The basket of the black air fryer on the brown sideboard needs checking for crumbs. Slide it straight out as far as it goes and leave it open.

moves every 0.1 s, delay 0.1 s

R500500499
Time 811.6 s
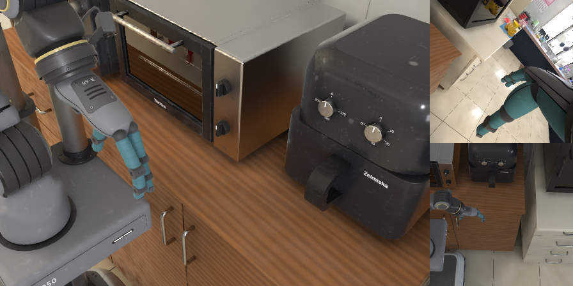C540 R474587349500600500569500427081t513490603i518589604m503590605e396564412

R504503500501500499500t500506501i500494501m500494500
R509507501504500496500t500511501i500489501m500488500
R519515503507500492500t500511501i500488501m500488500
R529523506511500488500i500495500m500498500
R537529509514500485500t500513501i500493501m500497500
R541532511516500483500t500502500i500499500m500497500
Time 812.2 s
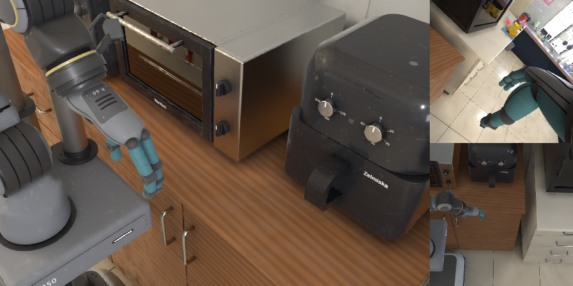C540 R479590350507600506569500427064t513501605i518577606m503578605e396564411

R543533512517500483500t500502500i500498500m500495500
R543534513517500482500t500505500i500498500m500498500
R543534513517500482500t501523497i500486499m500493499
R543534514517500482500t500500499i500501500m500499500
R543533515517500482500t500492499i500503499
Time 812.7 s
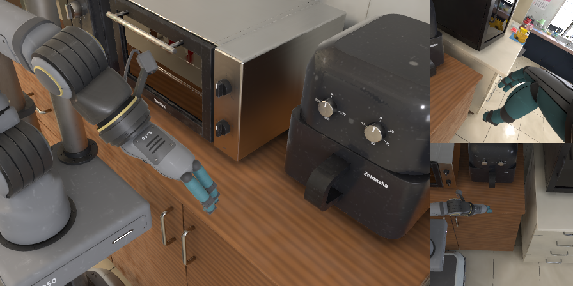C540 R497603356529592528569500428047t513513605i518570606m503574605e399561405

R543533517517500482500m500502500
R542532518517501482500
R541531518516501483500i500501500
R538531518515501484500
R536530519514501485500
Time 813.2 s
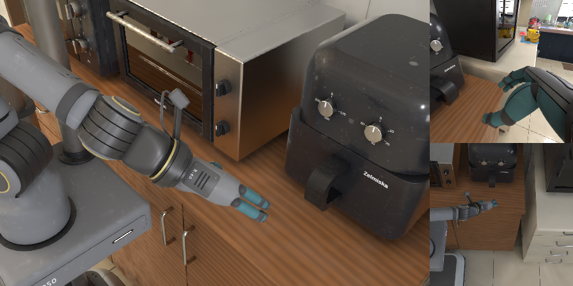C540 R515615364549573548569500428056t513505604i518573605m503574605e406559393

R534528519514501486500
R536526521514501485500
R537525522514502483500
R533521520512502484500
R526516515510502487500
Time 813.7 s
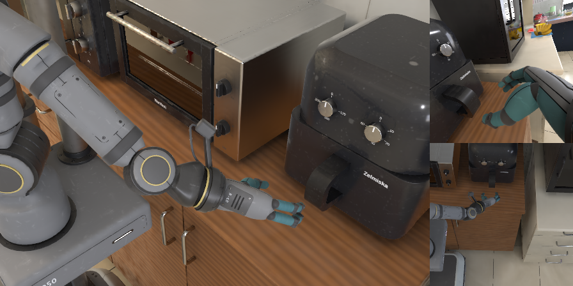C540 R529626374561551561570501429056t513505604i518574605m503574605e424558389

R516509509
R508504504504501496500
hold
hold
hold
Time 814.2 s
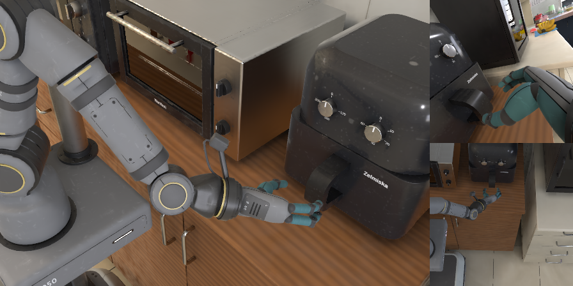C540 R536630378567538564569500427056t513505604i518574605m503574605e435560390

hold
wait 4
R504502504
R510505509
R518510516e520507510
R524514521
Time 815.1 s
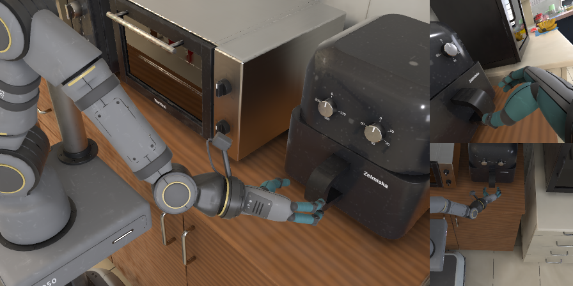C540 R538631380567538564569500427056t513505604i518574605m503574605e436561390

R528516524
R528516525t500505500i500497500m500497500
R523513521t500507500i500495500m500495500
R516509515i500495500
R509505508t500506500i500495500m500495500
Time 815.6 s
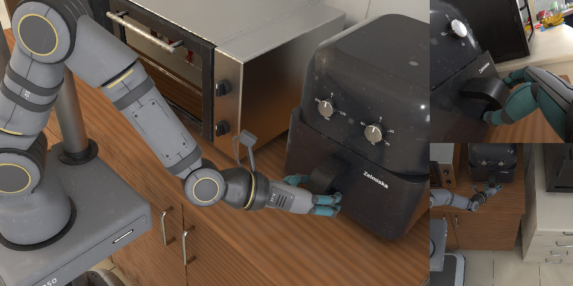C540 R548637389567538564569500427048t513509604i518570605m503571605e446565395

Ri500495500m500495500
Rt500504500i500495500m500495500
Rt500503500i500495500m500495500
Rt500504500i500495500m500495500
Ri500495500m500495500
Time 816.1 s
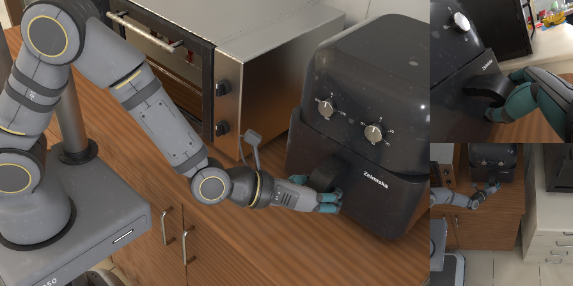C540 R550638391567538564569500427035t513515604i518563605m504563605e449566396

Rt500503500i500495500m500496500
Rt500503500i500495500m500496500
Rt500503500i500495500m500496500
Rt500503500i500495500m500496500
Rt500503500i500495500m500496500
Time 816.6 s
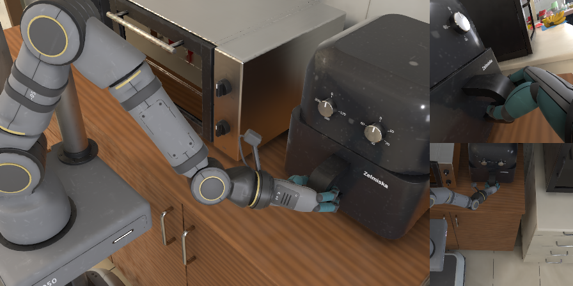C540 R550638391567538564569500427024t513520604i518555605m504557605e449566396

Rt500504500i500495500m500496500
Ri500495500m500496500
Rt500504500i500500499m500495500
Rt499499500i500501499m500495500
Rm500495500
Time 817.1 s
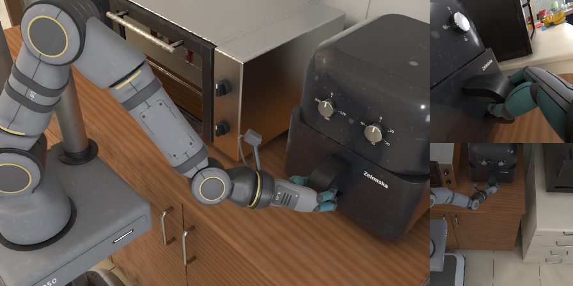C540 R550638390567538564569500427015t513523604i518552605m504550605e449566396

Rm500495500
Rt500499500i500501500m500495500
Rt501514497i500493498m500496498
Rt502522493i499488496m500494496
Rt502523492i499487495m500494495
Rt502523491i499488495m501492495
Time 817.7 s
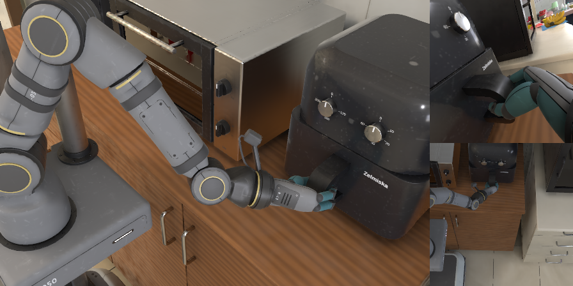C540 R550638391567538564569500427008t513526603i518549604m503546605e449566396

Rt503525489i499486494m501491495
Rt503528487i500484493m501490496
Rt504530484i500482491m500490495
Rt505532482i502480490
hold
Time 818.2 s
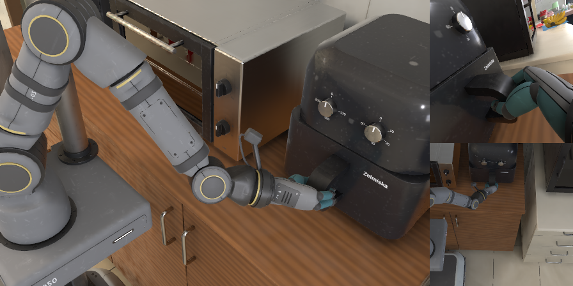C540 R550638391567538564569500428002t512530602i515546602m505543602e449566396

Rt505532482i500482492
R496499493
R493499490
R488498485500501499500
R482498480
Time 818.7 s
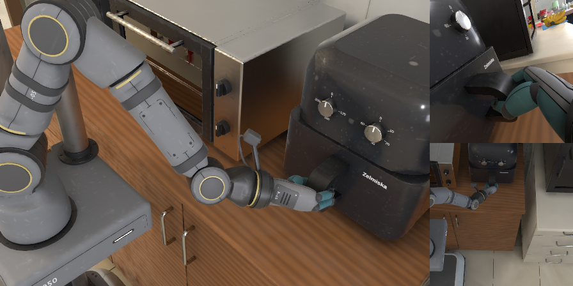C540 R550638391567538564569500428000t513531601i517546602m506542602e448566396

R475498473
R469498467
R461498460
R456498456
R455498454
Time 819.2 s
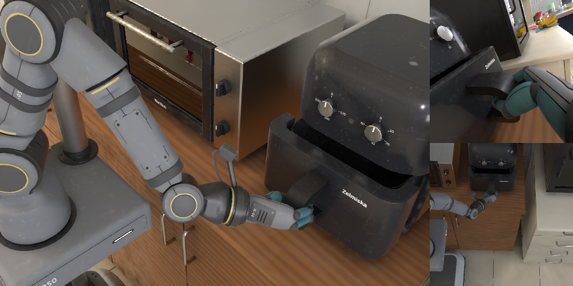C540 R538638380568537563568500427000t514533601i517542601m506539601e444564392

R456499455
R460499459
R465499464
R472499471
R479498478
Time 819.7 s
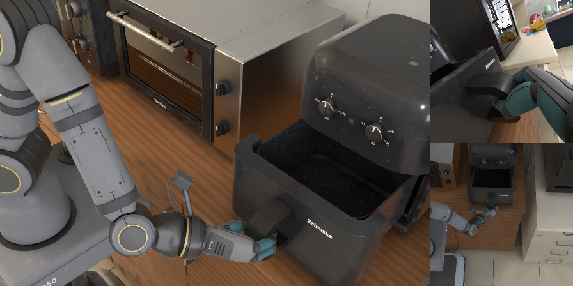C540 R522638365568537563568500427000t514533601i517542601m506539601e438561387

R487498485
hold
hold
hold
hold
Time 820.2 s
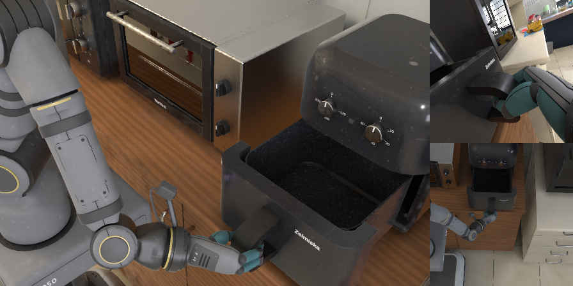C540 R518638361568537564568500427000t514534601i517542601m506539601e437561385

hold
R499499496
R497499494
R495499492
R494498492
R494498492
R495498492
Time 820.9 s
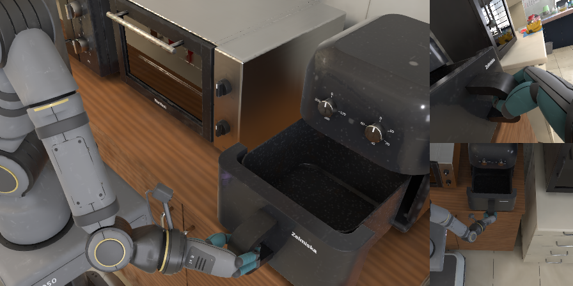C540 R516638359568537564568500427000t514534600i517542601m506539601e436561385

R494499492
R494499492
R493498491
R500499498
hold
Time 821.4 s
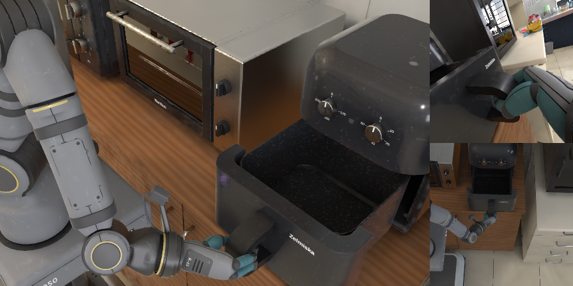C540 R516638359567537564569500428000t514533601i517542601m506539601e436561384

hold
R500499498
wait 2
R499498496t502518491i500491496m499497499
R498497495t500503499i500498500m500499500
R497497494t500499500i500501500m500501500
R496496494i500502500m501502500
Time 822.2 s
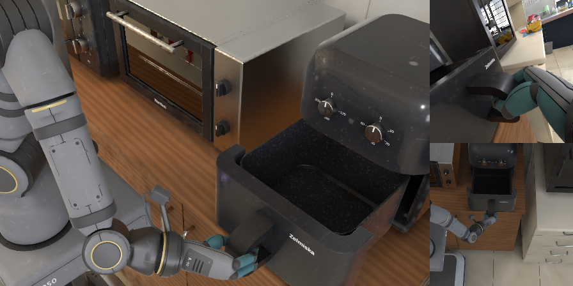C540 R516638359567537564569500427000t514532601i517543601m505539601e436561385

R495496494t500501500i500502500m501502500
R495496493t500500499i500502500m501502500
R495496493t500492501i500510502m502512501
R494496493t499483502i500519503m500520503
R494496494t499475501i500523503m498525503
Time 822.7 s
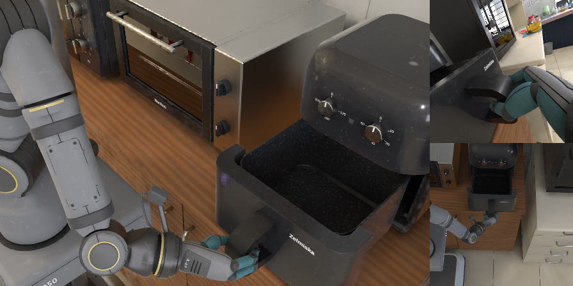C540 R515637358568537564569500427008t514526602i518548602m507545602e435561384

R495497495t499475501i500523502m498522503
R495496494t499480501i500521501m499520502
R492495491t500485499i500518499m498521500
R486492486i500512498m498516499
R480489480
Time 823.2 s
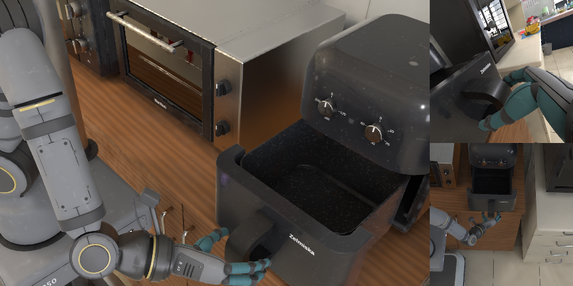C540 R512636355568537563568500427075t513494604i518584606m505580606e434560384

R474485475
R471483472
R472484473
R476487477
R484492485
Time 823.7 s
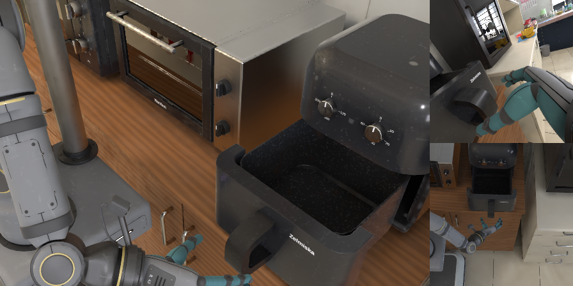C540 R503630346568537563568500427081t513490603i518589604m504589605e428559383

R491496492
hold
R499499498
hold
hold
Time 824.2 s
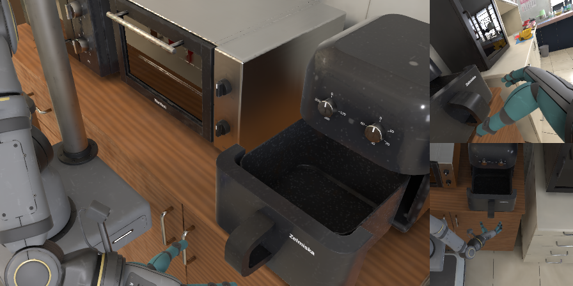C540 R499628342568537563568500427081t513490603i518589604m504589605e427559382

hold
hold
hold
hold
hold
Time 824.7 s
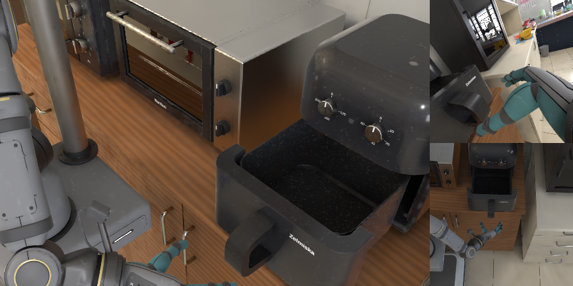C540 R499628342568537563568500427081t513490603i518589604m504589605e427559382

hold
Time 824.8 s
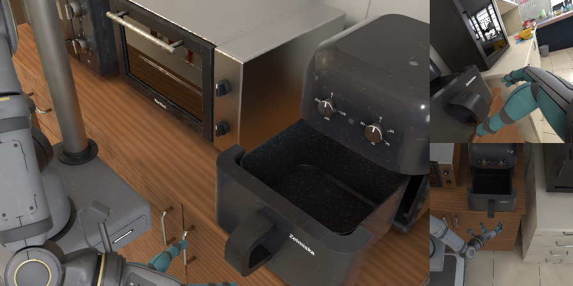C540 R499628342568537563568500427081t513490603i518589604m504589605e427559382

hold
hold
hold
hold
hold
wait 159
done
